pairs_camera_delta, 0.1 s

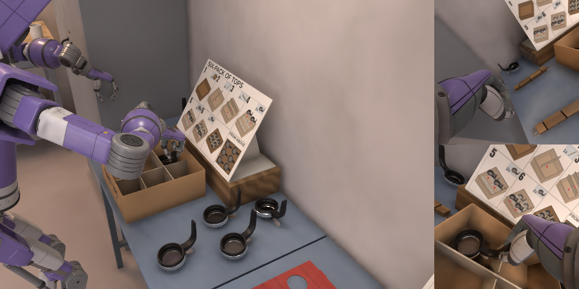R -155 38 1355, 0 85 53, 88 -26 41, 8, tips 15 30 124, 16 61 126, 6 45 63, -10 43 56. L -455 -193 1554, 3 84 53, -89 26 -37, 22, tips 15 -29 125, 21 -65 125, 4 -66 125, -12 -66 122. Base. Camera 859, 0 -84 -54

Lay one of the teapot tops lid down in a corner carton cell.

R: position x=+0 y=-1 z=+0 grip=-2 thumb thumb_x=+0 thumb_y=-1 thumb_z=+0 index index_x=+0 index_y=+1 index_z=+0 middle middle_x=+0 middle_y=+0 middle_z=+0 ring ring_x=+0 ring_y=+0 ring_z=+0 | L: position x=+0 y=+0 z=+0 grip=-1 thumb thumb_x=+0 thumb_y=+0 thumb_z=+0 index index_x=+0 index_y=+0 index_z=+0 middle middle_x=+0 middle_y=+0 middle_z=+0 ring ring_x=+0 ring_y=+1 ring_z=+0 | base forward=+0 left=+0 turn_left=+0.0
